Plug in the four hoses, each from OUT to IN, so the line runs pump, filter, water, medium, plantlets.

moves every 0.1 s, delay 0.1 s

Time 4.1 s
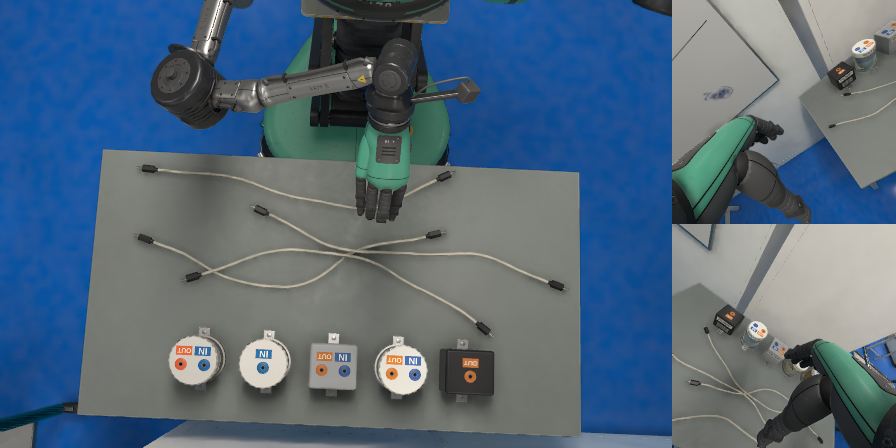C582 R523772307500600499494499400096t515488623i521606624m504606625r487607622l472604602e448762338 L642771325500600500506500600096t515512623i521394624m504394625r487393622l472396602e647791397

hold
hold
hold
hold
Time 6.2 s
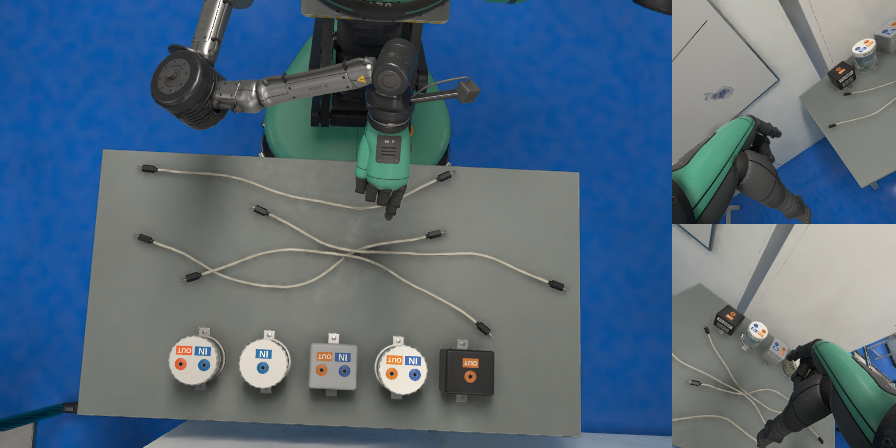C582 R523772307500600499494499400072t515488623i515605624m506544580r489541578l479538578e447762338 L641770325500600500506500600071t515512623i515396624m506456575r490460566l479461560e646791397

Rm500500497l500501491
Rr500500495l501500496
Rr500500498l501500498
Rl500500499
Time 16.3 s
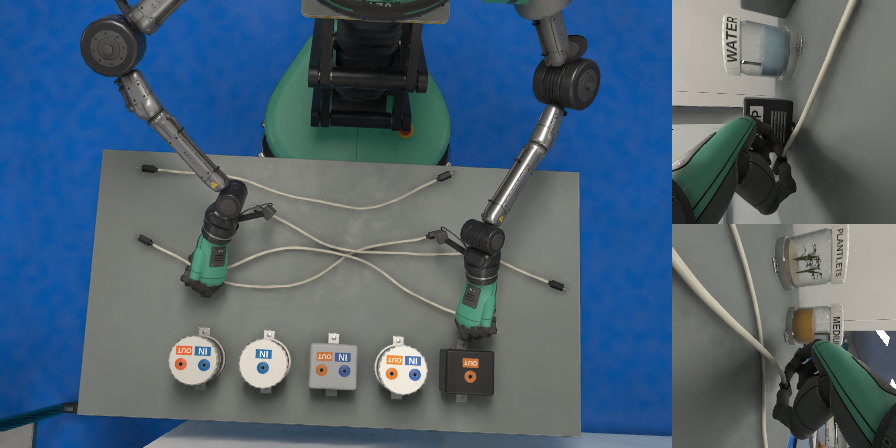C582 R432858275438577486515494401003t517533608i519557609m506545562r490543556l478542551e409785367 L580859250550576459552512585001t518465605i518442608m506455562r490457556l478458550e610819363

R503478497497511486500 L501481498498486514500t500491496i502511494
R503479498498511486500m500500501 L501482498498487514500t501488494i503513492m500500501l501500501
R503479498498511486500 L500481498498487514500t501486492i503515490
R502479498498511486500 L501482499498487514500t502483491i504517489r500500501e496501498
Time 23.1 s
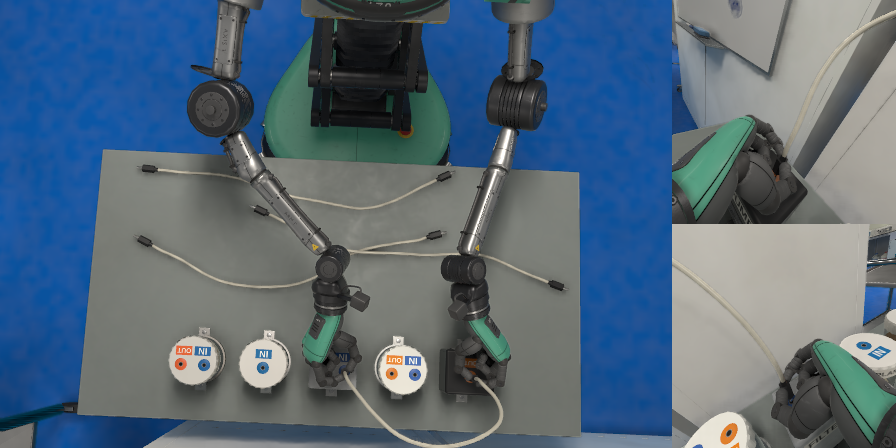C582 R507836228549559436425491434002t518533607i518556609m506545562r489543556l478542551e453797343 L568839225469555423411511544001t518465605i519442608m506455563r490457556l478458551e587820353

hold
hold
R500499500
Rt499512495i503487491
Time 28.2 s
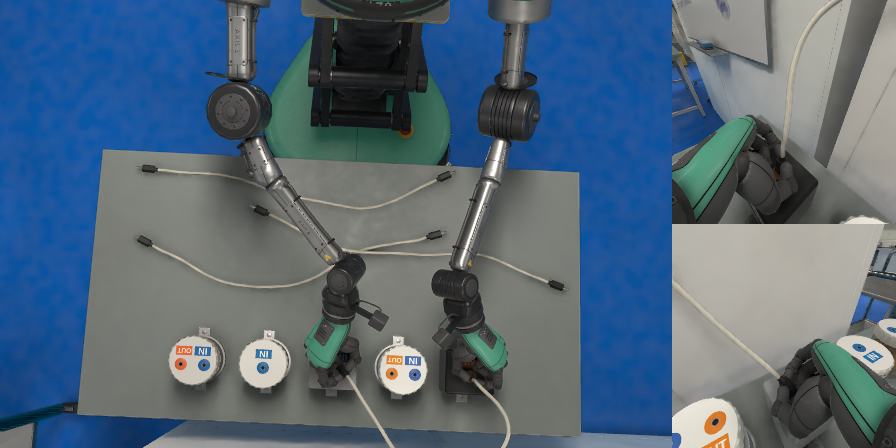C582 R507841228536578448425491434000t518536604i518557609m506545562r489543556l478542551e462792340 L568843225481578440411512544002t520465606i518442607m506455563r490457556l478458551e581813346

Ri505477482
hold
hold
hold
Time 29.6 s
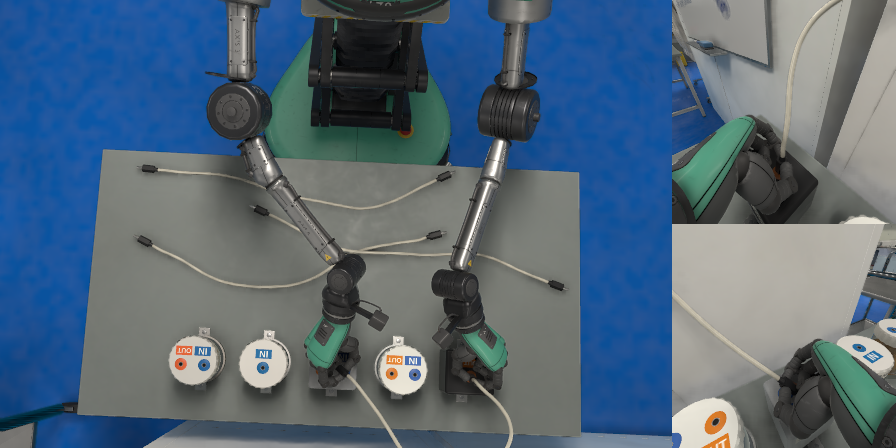C582 R507841228536578448425491434000t516536604i519557609m506545562r489543556l478542551e462792340 L568843225481578440411512544002t520465606i519442607m506455563r490457556l478458551e581813346

Lt498481489
hold
hold
hold
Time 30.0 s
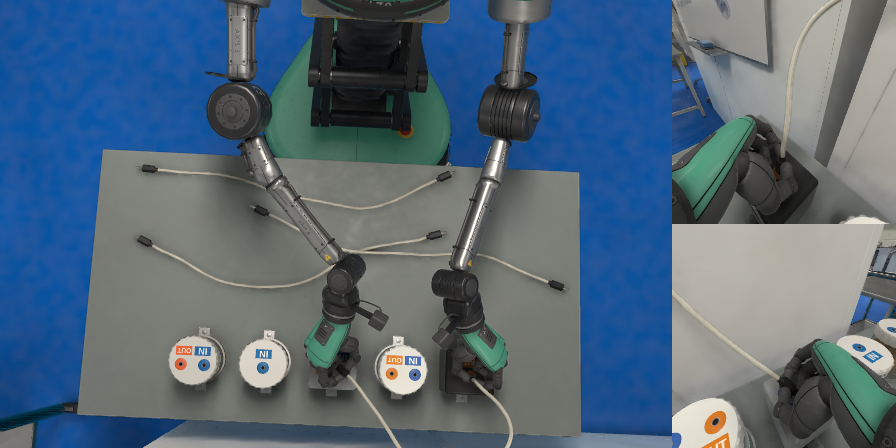C582 R507841228536578448425491434000t516536604i519557609m506545562r489543556l478542551e462792340 L568843225481578440411512544002t520465606i519442607m506455563r490457556l478458551e581813346

hold
hold
hold
Rt506521490i506477480
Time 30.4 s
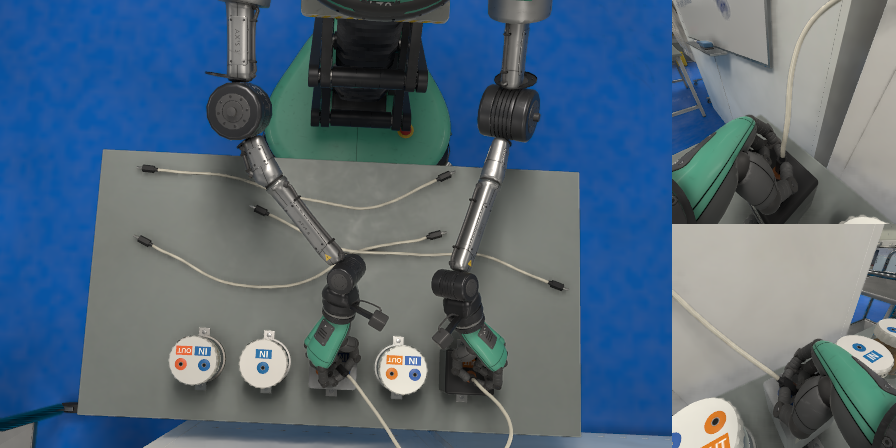C582 R507842228536578448425491434000t516536604i519557609m506545562r489543556l478542551e462792340 L568843225481578440411512544002t520465606i519442607m506455563r490457556l478458551e581813346

hold
hold
Rt504521488i505478483
Rt504519490i504483489m500501499r500501499l500500499
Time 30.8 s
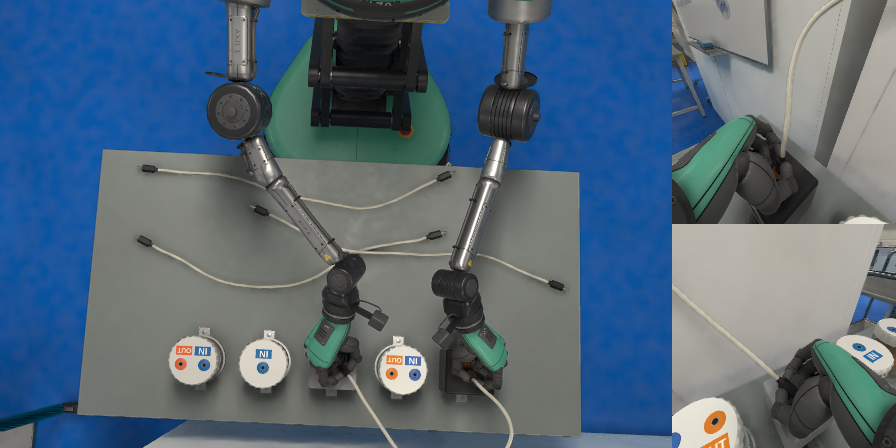C582 R507842228536578448425491434002t519533608i519554605m506545562r489543556l478542551e462792340 L568843225481578440411512544002t520465606i519442607m506455563r490457556l478458551e581813346

Rt503516491i502489495r500501498l500501499
Rt502514493i501491497r500501499
Rt501514492l501500500
Ri502490495m500499501r500500501
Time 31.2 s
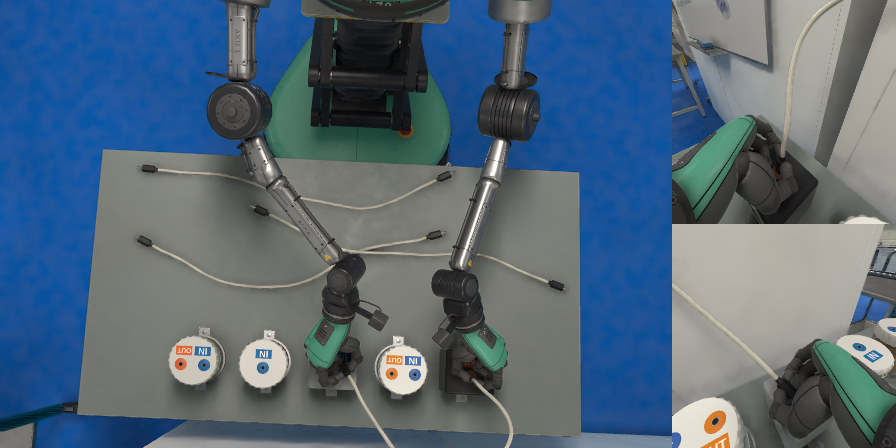C582 R507842228536578448425491434003t520533608i519555607m506546562r490544555l478543550e462792340 L568843225481578440411512544002t520465606i519442607m506455563r490457556l478458551e581813346

hold
Lt497481489
hold
hold
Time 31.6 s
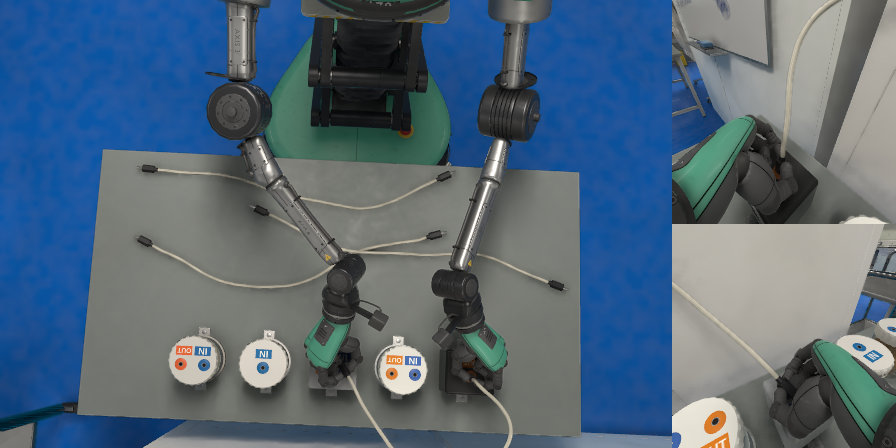C582 R507842228536578448425491434002t520533607i519556608m506545562r490544556l478542550e462792340 L568843225481578440411512544002t519465606i519442607m506455563r490457556l478458551e581813346

hold
hold
hold
hold
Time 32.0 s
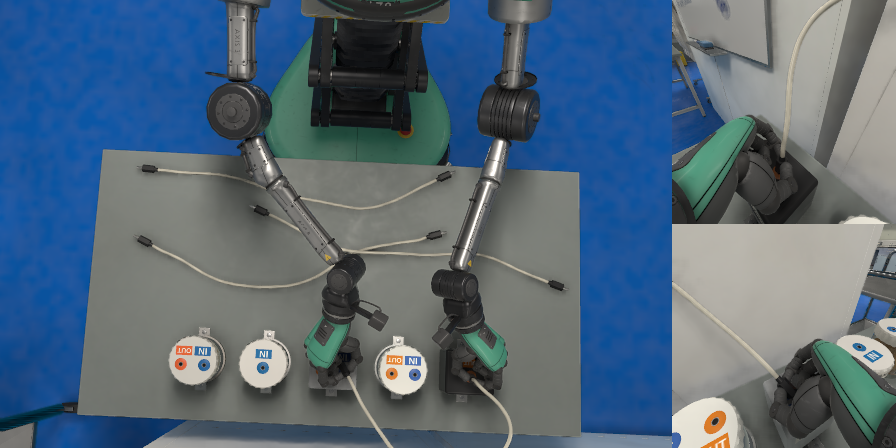C582 R507842228536578448425491434002t520533607i519556608m506545562r490544556l478542550e462792340 L568843225481578440411512544002t519465606i519442607m506455563r490457556l478458551e581813346

hold
hold
hold
hold
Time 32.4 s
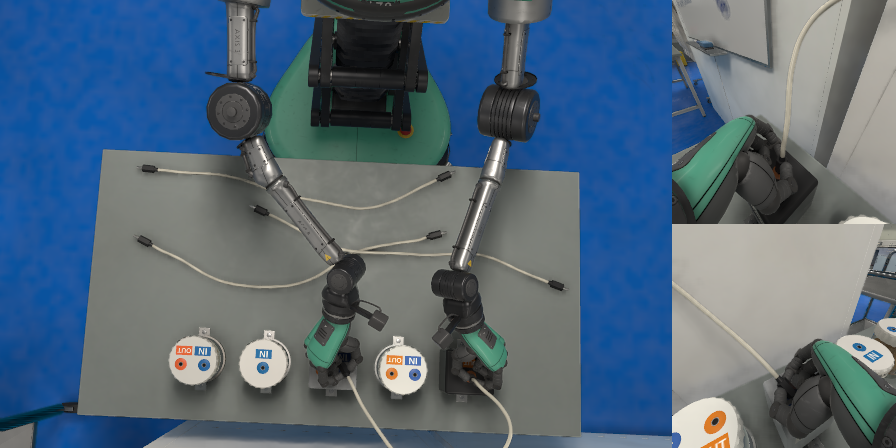C582 R507842228536578448425491434002t520533607i519556608m506545562r490544556l478542550e462792340 L568843225481578440411512544002t519465606i519442607m506455563r490457556l478458551e581813346

hold
hold
hold
hold
hold
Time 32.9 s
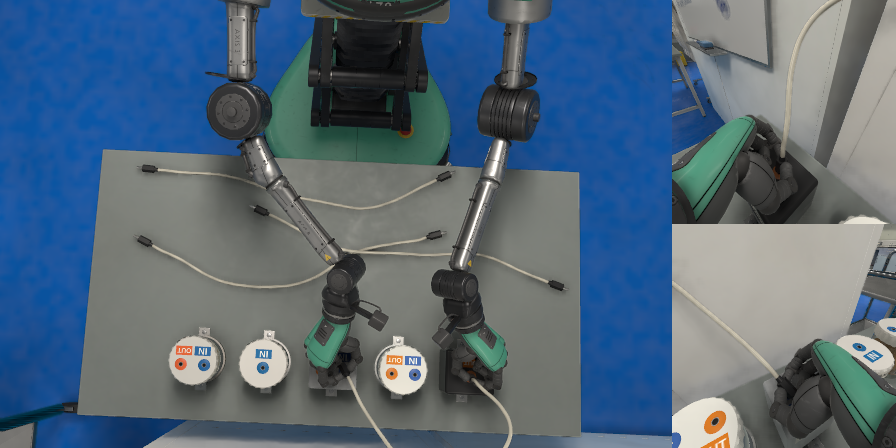C582 R507842228536578448425491434002t520533607i519556608m506545562r490544556l478542550e462792340 L568843225481578440411512544002t519465606i519442607m506455563r490457556l478458551e581813346

hold
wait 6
Lt496481489i505522483
hold
hold
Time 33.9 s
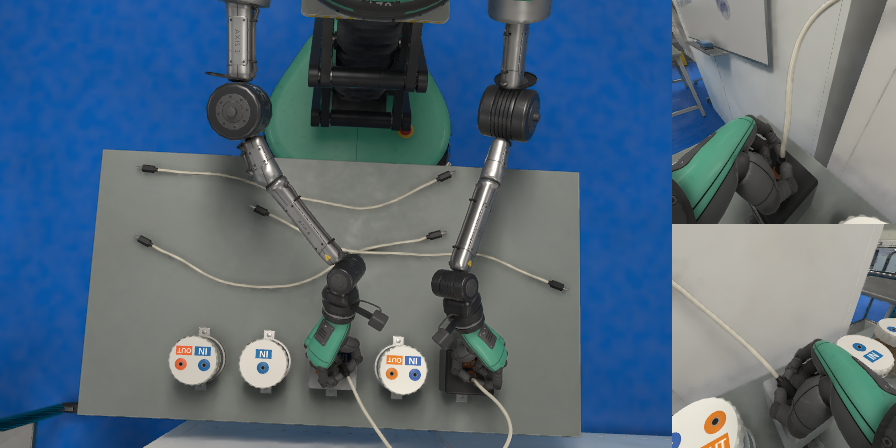C582 R507842228536578448425491434002t520533607i519556608m506545562r490544556l478542550e462792340 L568843225481578440411512544002t519465606i519442607m506455563r490457556l478458551e581813346

hold
hold
R501496499 L500508503504500499500
R501491499t500513492i502489494l500500501 L501509504506500498500
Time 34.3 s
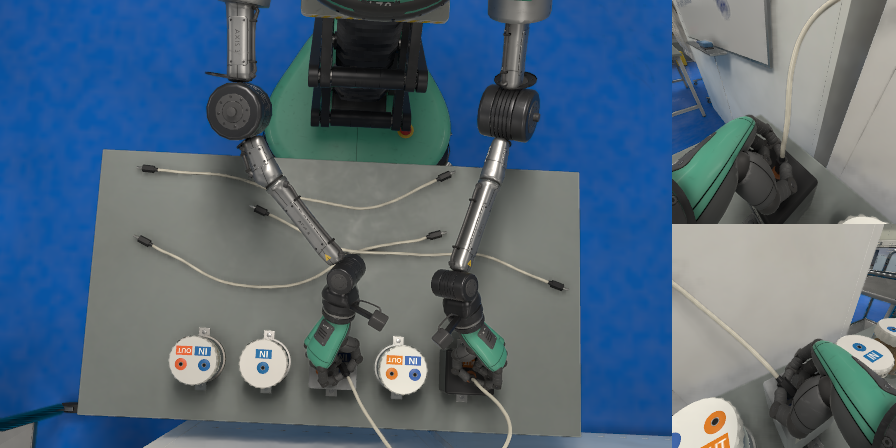C582 R507841228536578448425491434002t520533607i518556608m506545562r490544556l478542550e462792340 L568843225481579441411512544002t519465606i519442607m506455563r490457556l478458551e580812346

R501486499 L501512504506499497500
R501484500 L501515504505499498500
R501485500499500500500 L501517504
R501489499 L501520504t502479486i504520486
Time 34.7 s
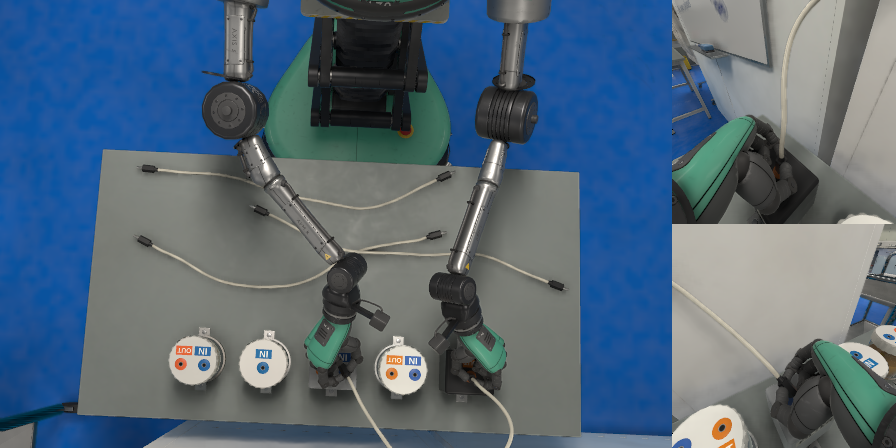C582 R507835229536577448425491434001t519534605i518557609m506545562r490544556l478542551e460790339 L568844225484581444411512544002t519465605i519442607m506455563r490457556l478458551e579811344

R500495498 L502519504
Rt501511495
Lt499482490i504522485
hold
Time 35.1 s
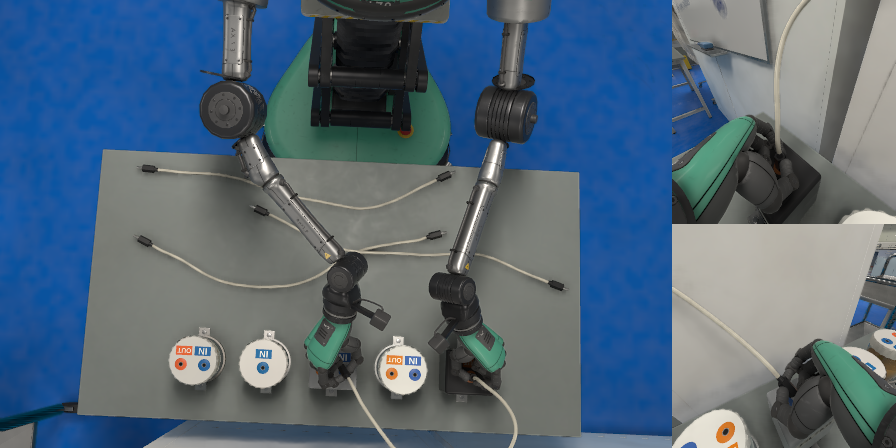C582 R507834228536577448425491435001t519535605i518557609m506545562r490544556l478542551e460790339 L568845225484582445411512544000t522463603i519441608m506455563r490457556l478458551e579811345

hold
hold
R501501499
hold
R501501499
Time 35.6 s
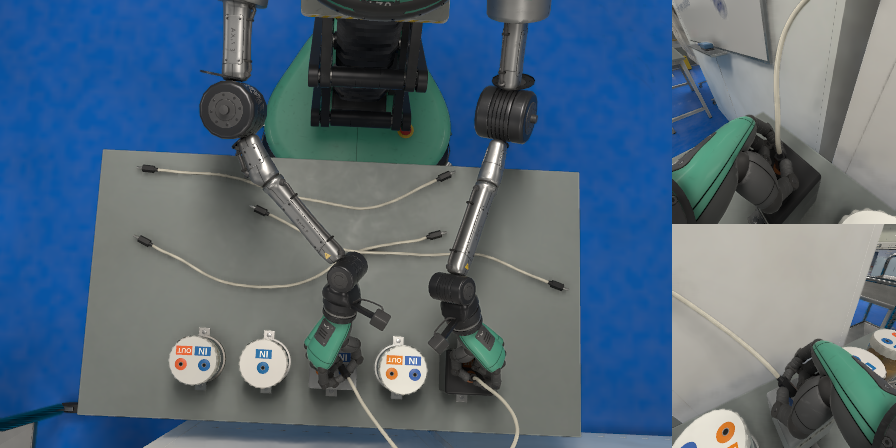C582 R507834228536577448425491434001t518535605i518557609m506545562r490544556l478542551e460790339 L568845225484582445411512544000t522463603i519441608m506455563r490457556l478458551e579811345

hold
hold
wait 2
Ri503487492 L501505502t499489495i502514492
L501500503t500498499i501503499
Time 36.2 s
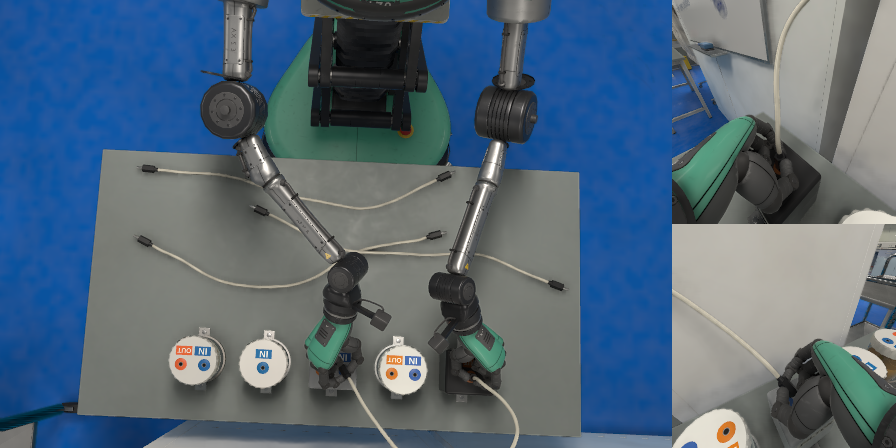C582 R508834228536577448425491434001t518535605i518557609m506545562r490544556l478542551e460790339 L568846225484582445411512544000t522463603i519441608m506455563r490457556l478458551e579811345

L501499502t500501500i500499500
L501498501499500502500t500501500i498499500
L501495501497500505500t500502501i499499499
L501492501494500508500t500502500i500499499
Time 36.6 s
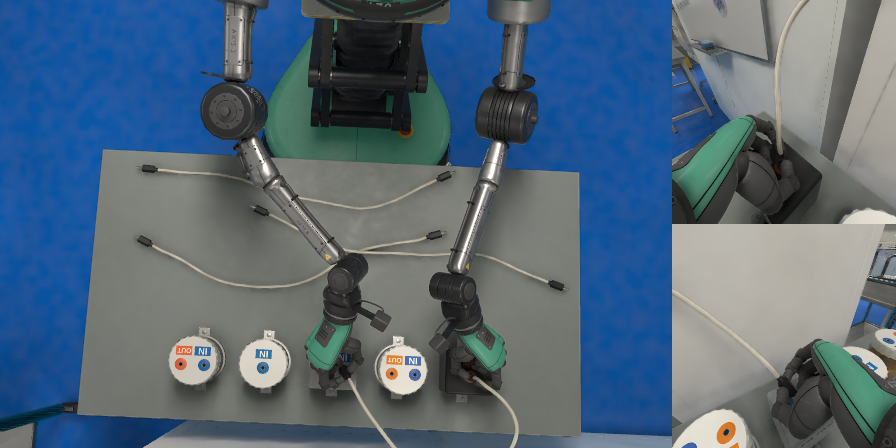C582 R508834228536577448425491434001t518535605i518557609m506545562r490544556l478542551e460790339 L568845226482582445411510544003t522464604i520438609m506455563r490457556l478458551e580813346

L500490500493501510500t500502499i499499499
L500491500493501510500e514505506
L501491500494500508500t498501501i499499500m500501504r500502503l500502502e515502504
L500495501496500506500t497501502m500502507r500501503l500501503e512501503
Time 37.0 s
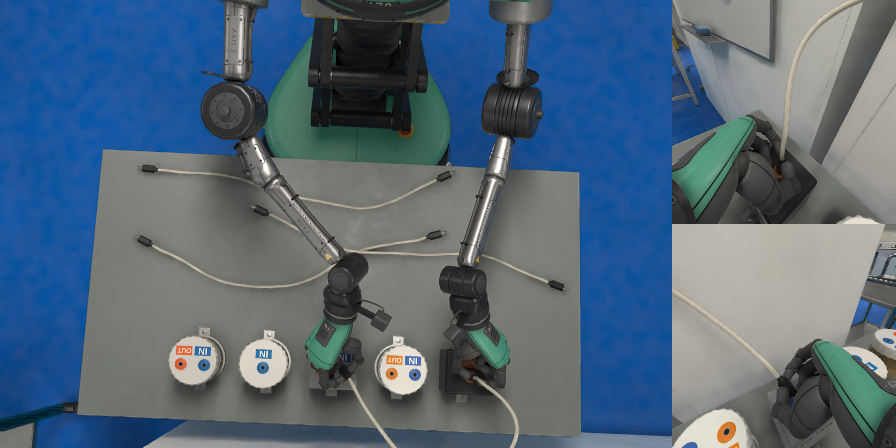C582 R508834228536577448425491434001t518535605i518557609m506545562r490544556l478542551e460790339 L568841226472573438410503544006t522467603i519437608m506455563r490457556l478458551e585815348

Lt496502502i499500500m500502508r500502506l501502505
R500500500t502511496 L500498500499500501500t497502502m500500506r500501504l500501503
Lm500499504r500500504
Lm500500502r500500502l500500502
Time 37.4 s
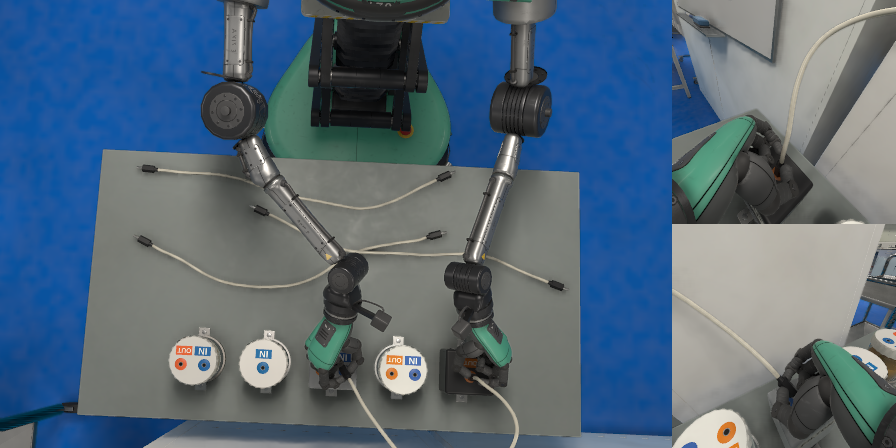C582 R508834228536577448425491434002t518534606i518557609m506545562r490544556l478542551e460790339 L568839226469570436410500544007t518469606i518437608m506457572r490459562l478460556e587815348

Lm500500502r500500502
Lt500497500i501503500r500501503l501501503
L501501500t500495500i501505500
L501501501499501501500
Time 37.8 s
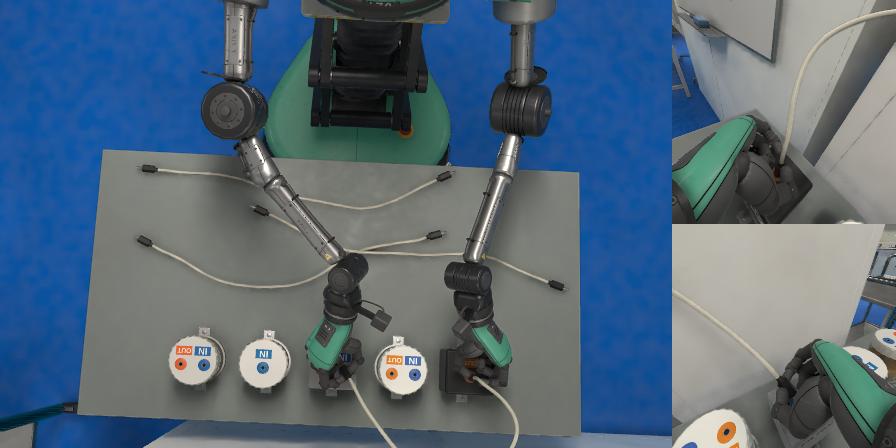C582 R508834228536577448425491434002t518534606i518557609m506545562r490544556l478542551e460790339 L568839226469570436410500544005t518468606i518439608m506457574r490460566l479461559e587815349

L501501501
Lt500499499i500503499r500500499
L501501500t501492495i502510494m500500497r500500497l500499498
L500502500t500498500i500505500m499500500r499500500l500500501
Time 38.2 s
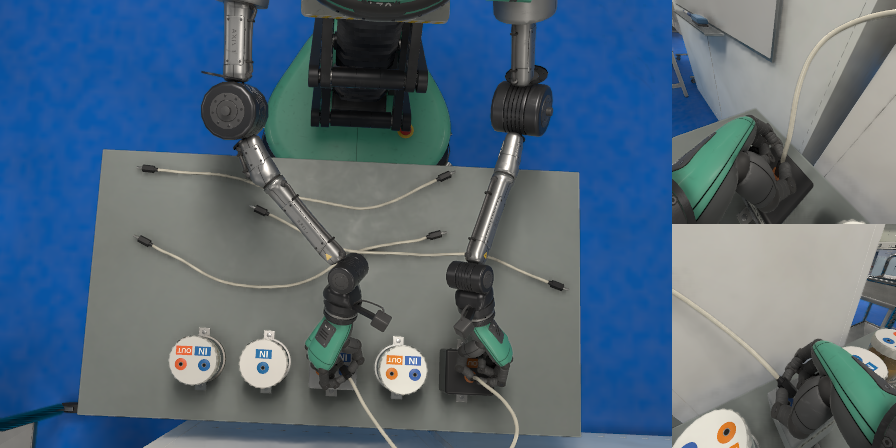C582 R508834228536577448425491434002t518534607i518557609m506545562r490544556l478542551e460790339 L568840226468569435410500545000t518464606i519443607m506457574r490460566l479461559e587816349

L499503499t500501500i500501500m500500501r500500501l500500501
L498505498t500491496i501509495m500500499r500500499l500500499
L498507497t502482489i504517488m500500497r500500497l501500497
L499508498t503478486i505520485m500500497
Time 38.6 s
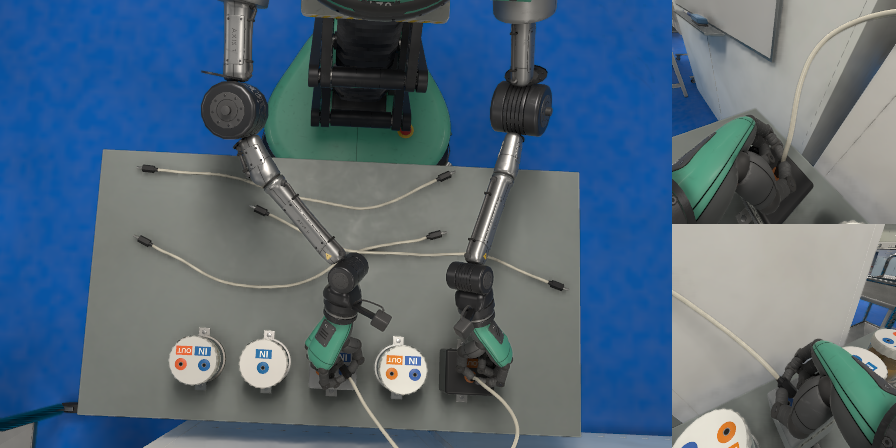C582 R508834228536577448425491434002t518534607i518557609m506545562r490544556l478542551e460790339 L568840225468569435410500545000t518463605i519444607m506457572r490460565l478461558e587815349

L499511498m500500497r500500497l501499497
L500513499t502480488i504519487m500500497r500500497
L500514500m500500497l500500498
L500516500m500500497r500499497l500500498
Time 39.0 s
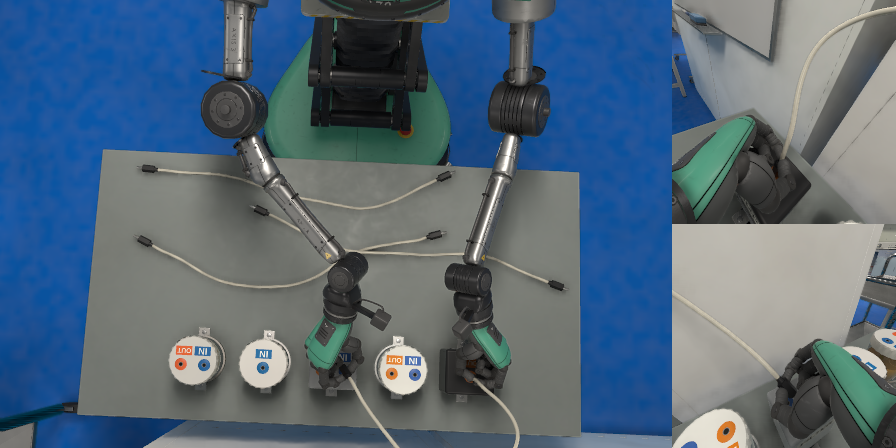C582 R508834228536577448425491435002t518534607i518557609m506545562r490544556l478542551e460790339 L568841225467568434411500545000t519461603i519445605m506457568r490460561l479460555e586815348

Lm500500497l500500498
Lm500500497r500499497l500499498
Rt502513494 L501515500l500499498
Lm500499498r500499498
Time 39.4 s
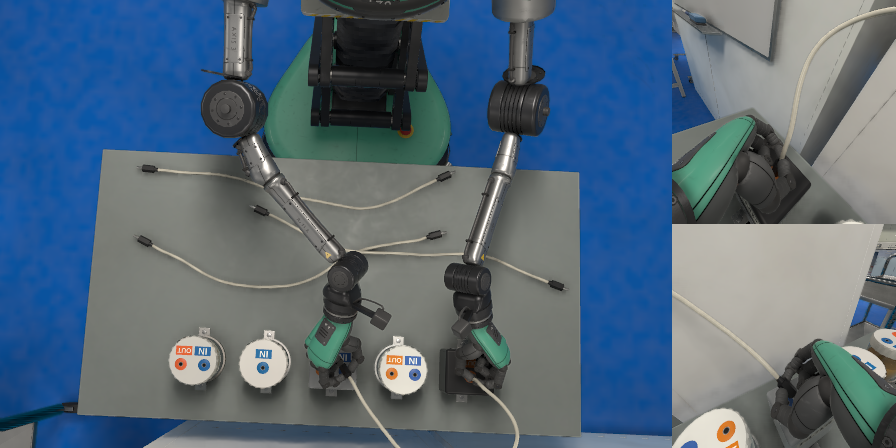C582 R508834228536577448425491434002t518534607i518557609m506545562r490544556l478542551e460790339 L567841225467568434411500545000t519461603i520445605m506456564r490458557l478459551e586815348

Ll500499499
Lm500499499r500499499
Lr499499499
hold
hold
Lr500499500
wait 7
Li504519489
hold
hold
Li504519489
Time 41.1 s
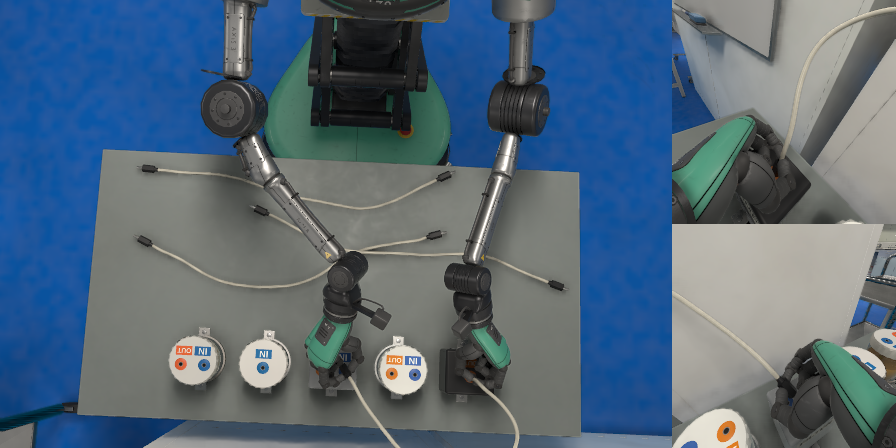C582 R508834228536577448425491435002t518534607i518557609m506545562r490544556l478542551e460790339 L567841225467568434411500545000t519461603i519445605m506455563r490457556l478458551e586815348

Rt503513493i502488493
hold
hold
Rt503512494i497487491
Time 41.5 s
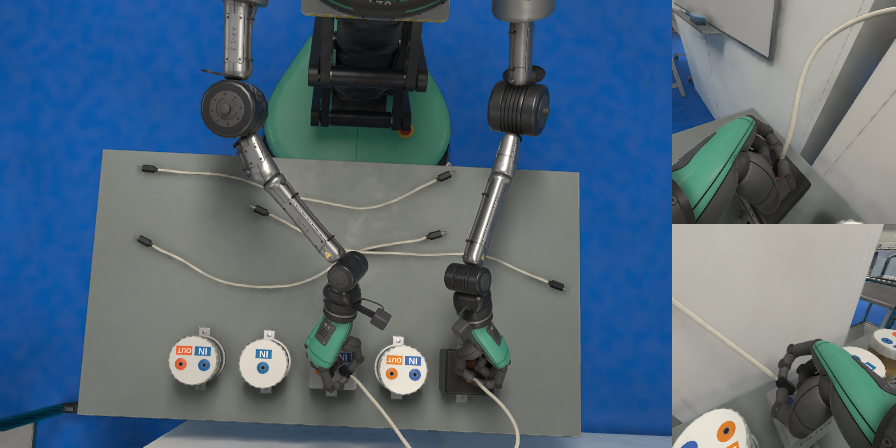C582 R508834228536577448425491435001t518534606i526556609m506545562r490544556l478542551e460790339 L567841225467568434411500545000t519461603i519445605m506455563r490457556l478458551e586815348

hold
hold
Ri502489494
hold
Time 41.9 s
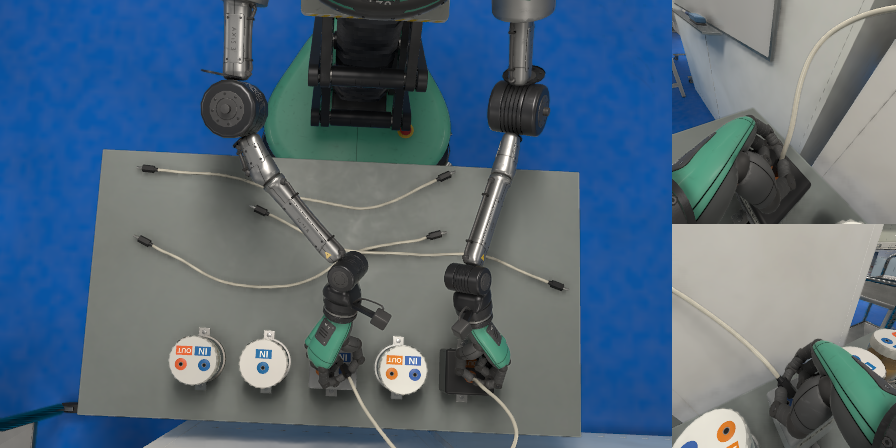C582 R508834228536577448425491435002t520534606i518557608m506545562r490544556l478542551e460790339 L567841225467568434411500545000t519461603i519445605m506455563r490457556l478458551e586815348

hold
hold
hold
hold
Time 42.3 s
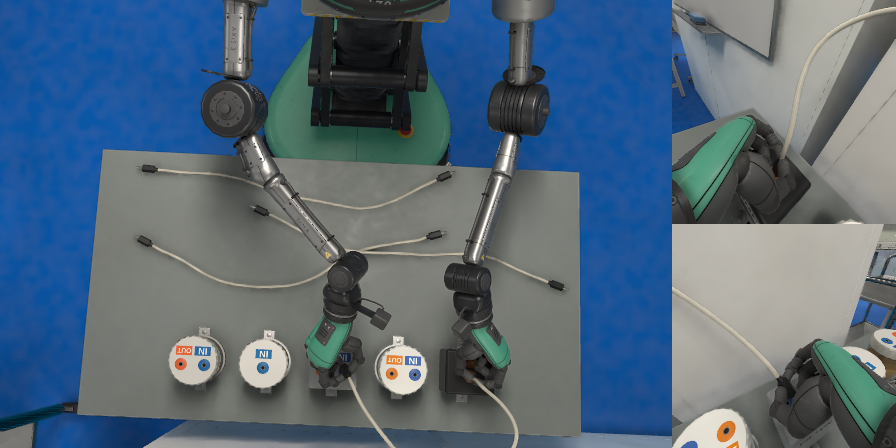C582 R508834228536577448425491435002t520534606i518557609m506545562r490544556l478542551e460790339 L567841225467568434411500545000t519461603i519445605m506455563r490457556l478458551e586815348

hold
hold
hold
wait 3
Rt501512495i503488493
